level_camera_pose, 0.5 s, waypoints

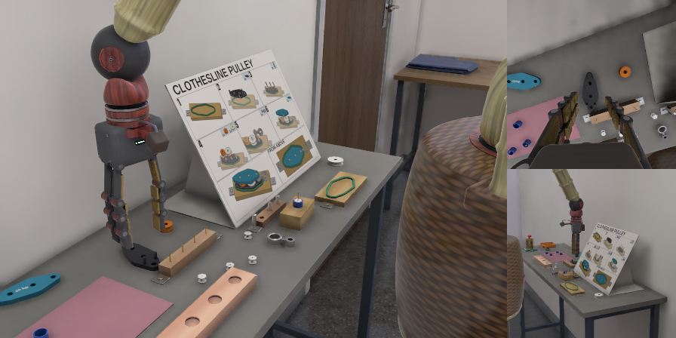R -182 420 753, 2 100 0, 72 -1 70, 57. Camera 1264, 0 39 92, 100 0 0
R455605438502600500572499570057

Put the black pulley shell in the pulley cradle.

R454609438501600500571499570057
